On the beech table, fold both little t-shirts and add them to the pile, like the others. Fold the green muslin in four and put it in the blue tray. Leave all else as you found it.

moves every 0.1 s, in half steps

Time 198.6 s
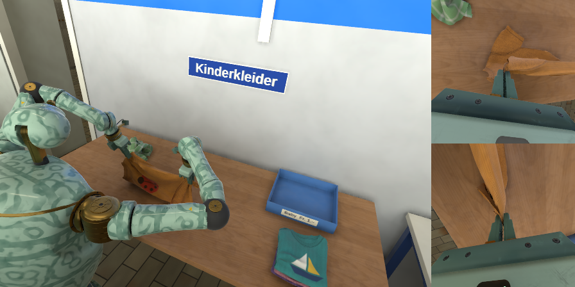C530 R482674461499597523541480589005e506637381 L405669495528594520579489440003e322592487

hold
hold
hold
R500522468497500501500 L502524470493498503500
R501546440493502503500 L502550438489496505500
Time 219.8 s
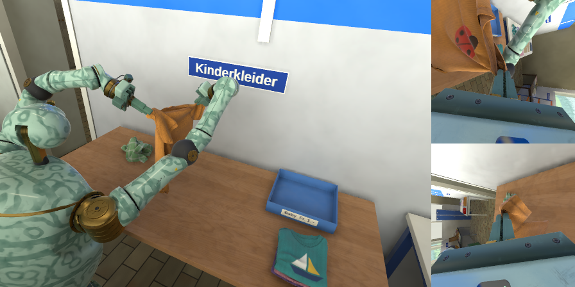C530 R483600508445555563571570502003e480613426 L447590451586550486535424445003e335584479

hold
hold
hold
hold
hold
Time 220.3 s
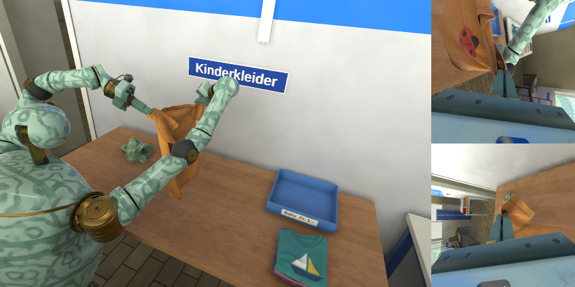C530 R483600508445555563571570502003e480613426 L447590450586550486535424445003e335584479

hold
hold
hold
hold
hold
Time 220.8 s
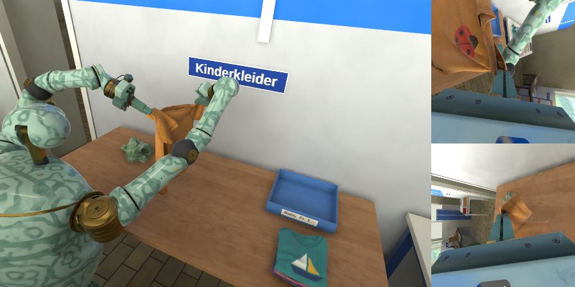C530 R483600508445555563571570502003e480613426 L447590450586550486535424445003e335584479

hold
hold
hold
hold
hold
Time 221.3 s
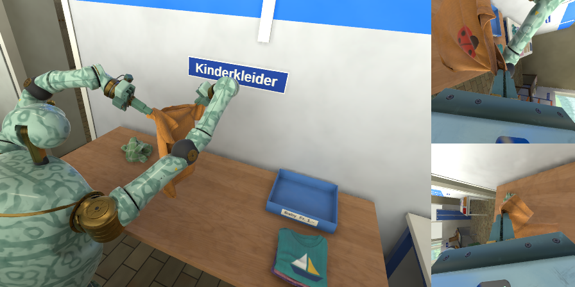C530 R483600508445555563571570502003e480613426 L447590450586550486535424445003e335584479

hold
hold
hold
hold
hold
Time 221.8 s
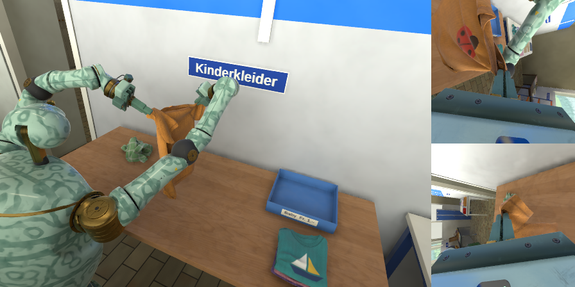C530 R483600508445555563571570502003e480613426 L447590450586550486535424445003e335584479

hold
hold
hold
hold
hold
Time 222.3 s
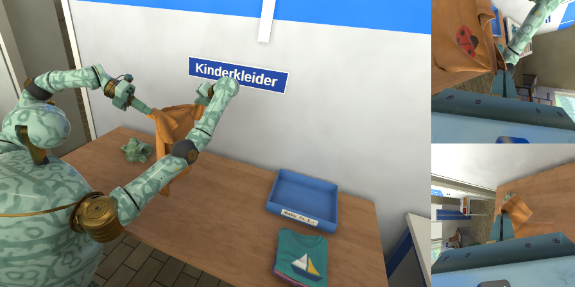C530 R483600508445555563571570502003e480613426 L447590450586550486535424445003e335584479

hold
hold
hold
hold
hold
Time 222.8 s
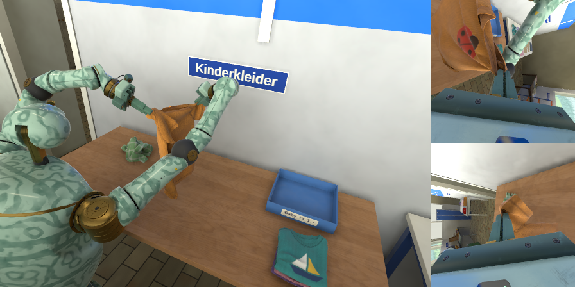C530 R483600508445555563571570502003e480613426 L447590450586550486535424445003e335584479

hold
hold
hold
hold
hold
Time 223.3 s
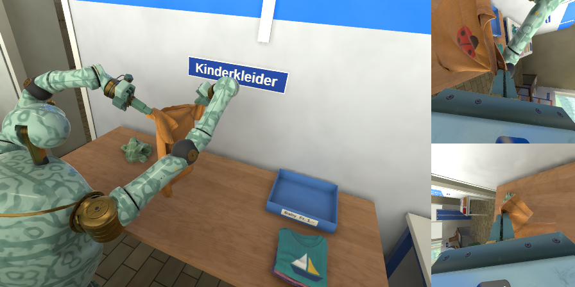C530 R483600508445555563571570502003e480613426 L447590450586550486535424445003e335584479

hold
hold
hold
hold
hold
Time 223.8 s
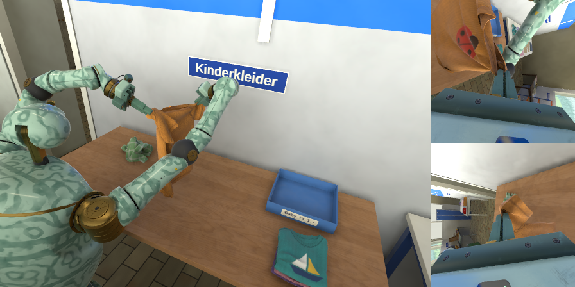C530 R483600508445555563571570502003e480613426 L447590450586550486535424445003e335584479

hold
hold
hold
hold
hold
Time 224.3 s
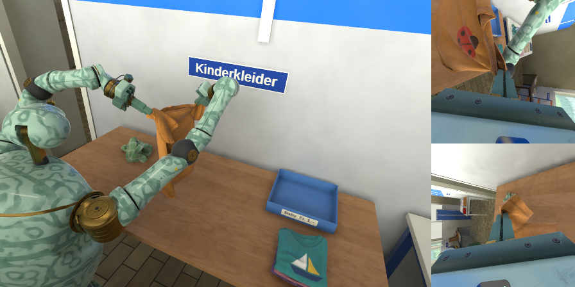C530 R483600508445555563571570502003e480613426 L447590450586550486535424445003e335584479

hold
hold
hold
hold
hold
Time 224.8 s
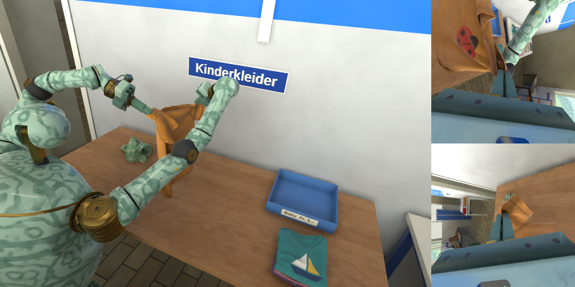C530 R483600508445555563571570502003e480613426 L447590450586550486535424445003e335584479

L459504528
L443512543
L541534497
L639548443e628494455
L540510481
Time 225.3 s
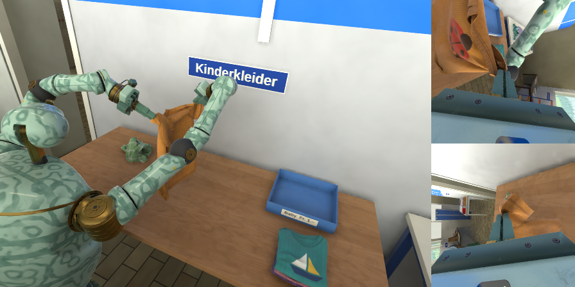C530 R482600509445555563571570501003e480613426 L455596451585550485535424445003e342586478

L380458553
R479492505 L432476528
L604534448e610492457
L583526460
L409472539
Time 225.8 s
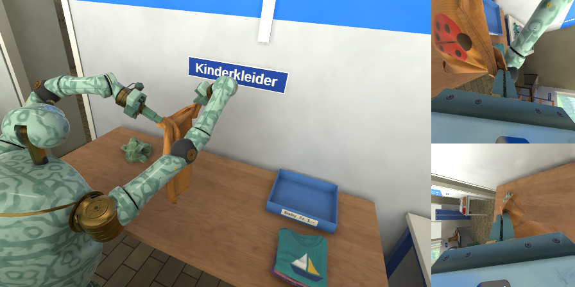C530 R485600507444554563571571501003e480613426 L457597450585551486536425445003e341586478

L401466541
L562518463e584490466
L614524433e597482455
L512482472
L428456513
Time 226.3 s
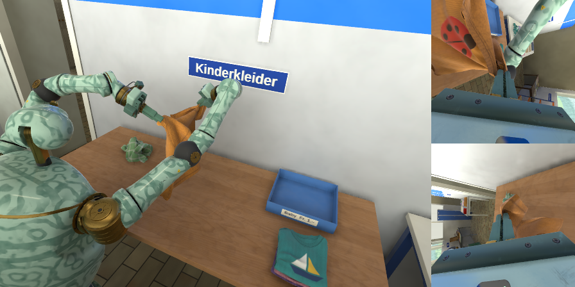C530 R487601507444554563570571502003e480613426 L455594448585551486536425445003e339584478

L438470516
hold
hold
hold
hold
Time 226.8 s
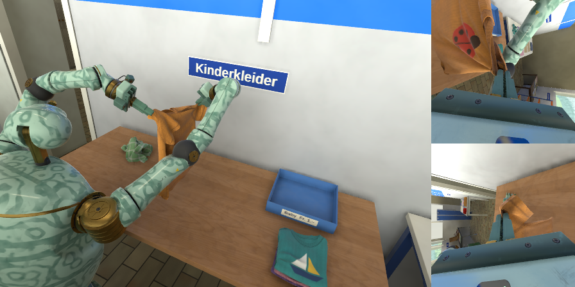C530 R484600507444554563571571502003e480613426 L448590450585550486535424445003e335584479

hold
hold
L504500498
hold
hold
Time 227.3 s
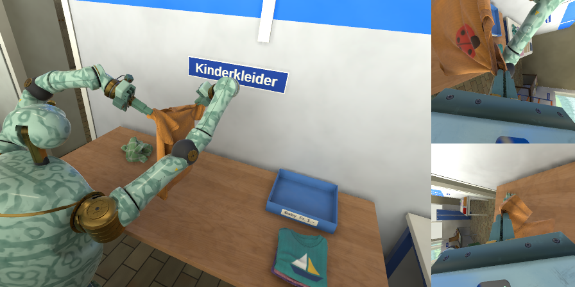C530 R483600508445555563571570502003e480613426 L448590450586550486535424445003e335584479

hold
L501500498
hold
hold
hold
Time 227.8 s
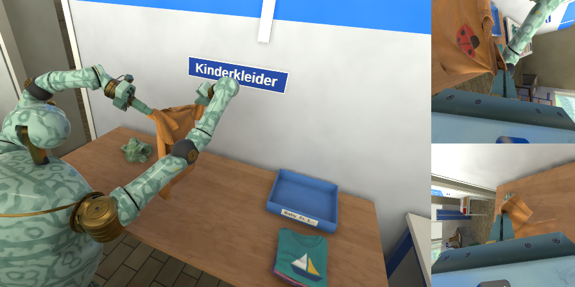C530 R483600508445555563571570502003e480613426 L448590450586550486535424445003e335584479

hold
L498498499
hold
hold
hold
